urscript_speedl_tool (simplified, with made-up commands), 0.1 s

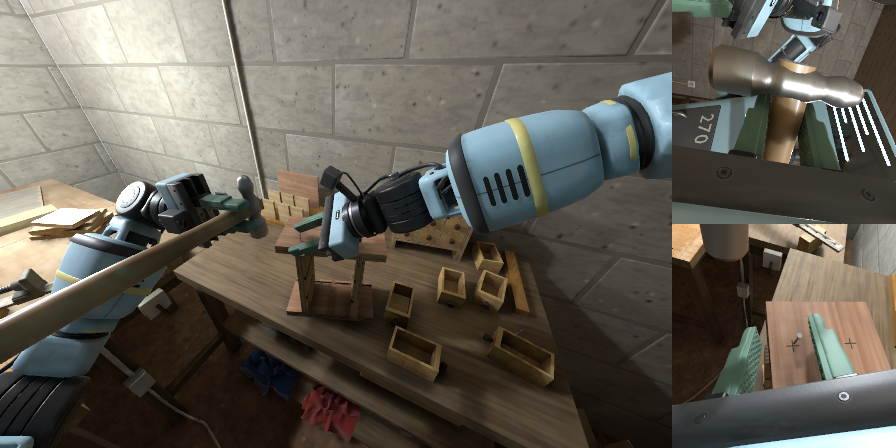R -70 267 338, -82 52 25, 8 -33 94, 43. L -138 176 277, 93 -12 -35, -11 -99 6, 25. Base. Head -4 35. Camera 1331, 0 57 82, 100 0 0

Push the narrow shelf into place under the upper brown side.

right: speedl(in_tool([-0.008, -0.003, 0.005, 0.00, 0.00, 0.00]), a=5)
right: rq_move(156)
left: speedl(in_tool([0.000, 0.000, 0.000, 0.00, 0.00, 0.00]), a=5)
left: rq_move(255)
set_base([0.000, 0.000, 0.00])
set_head([0.00, 0.00])
